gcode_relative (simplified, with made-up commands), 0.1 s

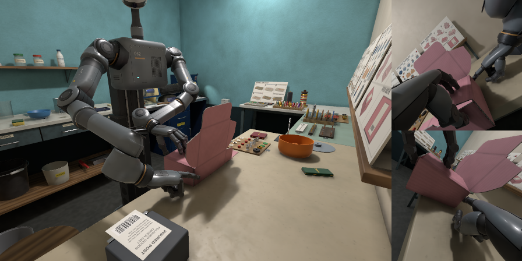R 591 -300 814, 14 24 -96, 46 84 27, 0, tips 35 77 95, 33 142 98, 6 40 65, -13 38 59. L 479 -184 902, 49 7 -87, -86 -12 -50, 60, tips 17 -8 124, 27 -85 125, 6 -85 125, -16 -85 121. Base. Camera 962 -664 1204, -59 75 -30, 79 62 -1

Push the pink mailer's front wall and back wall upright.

T1 G91 G1 X0.4 Y-0.4 Z-0.1 A0.0 B0.2 C0.2 S0.0
T2 G91 G1 X1.5 Y-0.5 Z-0.2 A0.0 B0.0 C0.0 S57.5
